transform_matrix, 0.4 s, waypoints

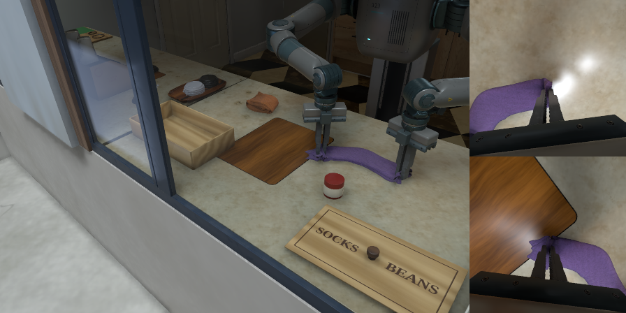R 667 56 16, 1 0 -100, -64 77 0, 8. L 634 314 16, 0 0 -100, 29 96 0, 7. Base. Camera 1621 583 726, -59 -58 -56, -67 74 -6
right matrix: -0.771 -0.636 0.005 0.667 -0.636 0.771 0.000 0.056 -0.004 -0.003 -1.000 0.016; gripper: 0.008
left matrix: -0.958 0.286 0.002 0.634 0.286 0.958 -0.003 0.314 -0.002 -0.003 -1.000 0.016; gripper: 0.007
base: 0.000 0.000 0.000

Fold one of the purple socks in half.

right matrix: -0.772 -0.636 0.000 0.664 -0.636 0.772 -0.001 0.060 0.001 -0.001 -1.000 0.046
left matrix: -0.958 0.287 -0.004 0.632 0.287 0.958 -0.003 0.309 0.003 -0.004 -1.000 0.045; gripper: 0.005
